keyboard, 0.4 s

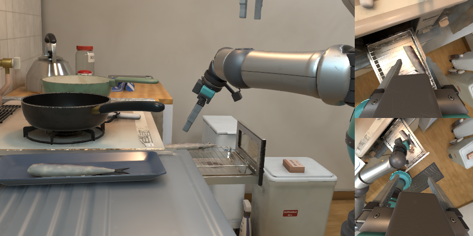R 206 -48 1188, 0 100 0, 60 0 80, 80. L 46 278 1207, -42 87 26, 20 -19 96, 68. Camera 1061, 1 21 98, 100 -4 0

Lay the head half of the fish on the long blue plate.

L> d9 f13 w17 i1
